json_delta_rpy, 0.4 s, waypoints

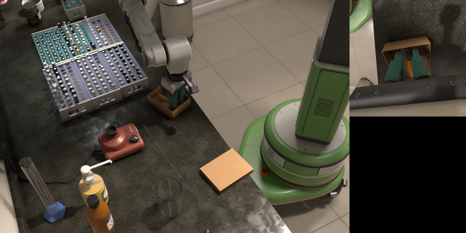R 408 416 40, 8 -3 -100, 41 91 0, 22. Camera 61 1265 984, 26 -62 -74, -94 -33 -5

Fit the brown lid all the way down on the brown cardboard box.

{"arm": {"position": {"x": 0.0, "y": 0.1, "z": 12.7}}}
